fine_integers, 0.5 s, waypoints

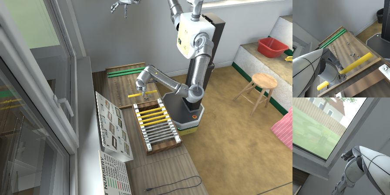R 589 -354 493, 43 0 -90, 89 -15 43, 104, tips 9 -10 133, 25 112 135, 7 113 135, -11 113 131. L 563 295 144, 1 14 -99, -1 99 14, 3, tips 16 -37 134, 18 -64 135, 7 -49 68, -11 -47 60. Base. Camera 810 1207 1101, -20 -66 -73, -96 28 0
58909,-35364,49259,21296,18346,4842,10370,874,-1010,13303,2489,11233,13489,651,11273,13532,-1137,11316,13132,56312,29518,14450,-161,31275,2145,309,1638,-3720,13385,1753,-6430,13534,696,-4867,6782,-1067,-4689,6005,0,0,0

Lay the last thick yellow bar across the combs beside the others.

58889,-35324,49281,21308,18339,4841,10370,876,-993,13308,2491,11222,13493,655,11266,13535,-1140,11305,13136,53846,37285,11792,-134,31278,2724,0,1737,-4717,13086,1887,-5432,13224,689,-4816,6815,-1065,-4625,6017,-2,-6,-2
